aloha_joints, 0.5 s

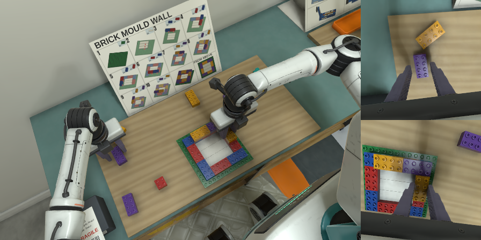R joints 86 26 -84 108 -92 95 -95, 402 -69 71, 0 0 -100, -8 -100 0, 30. L joints 91 40 -92 73 91 -88 32, 562 278 60, 0 0 -100, -2 -100 0, 45. Torso joints 321. Base. Camera 206 196 834, 39 -19 -90, -56 -83 -6
[1.581, 0.701, -1.608, 1.280, 1.589, -1.543, 0.557, 0.35, 1.495, 0.462, -1.471, 1.882, -1.614, 1.656, -1.651, 0.24, 0.321, 0.000, 0.000, 0.000]

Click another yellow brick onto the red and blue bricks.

[1.581, 0.700, -1.608, 1.277, 1.589, -1.543, 0.555, 0.35, 1.483, 0.466, -1.479, 1.882, -1.630, 1.644, -1.656, 0.00, 0.321, 0.000, 0.000, 0.000]
